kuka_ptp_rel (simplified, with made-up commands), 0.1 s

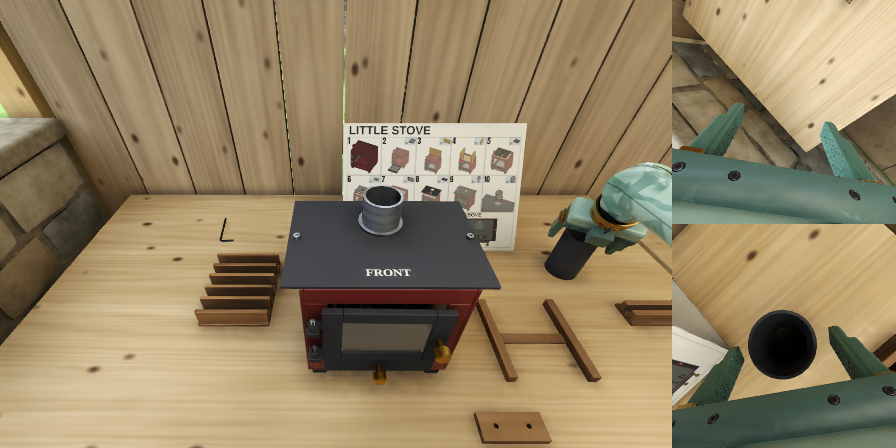R joints 70 46 -52 55 71 -79 -122, 671 -517 100, 42 -24 -88, -50 -86 0, 94. L joints 63 86 -33 129 119 -121 17, 425 426 291, 37 19 -91, -80 -43 -42, 85. Torso joints 274. Base. Head 0 40. Camera 178 0 558, 76 0 -64, 0 -100 0

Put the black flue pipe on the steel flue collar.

R: PTP_REL {A1 0.16, A2 -0.68, A3 -0.02, A4 -1.58, A5 -0.34, A6 0.94, A7 -1.03}
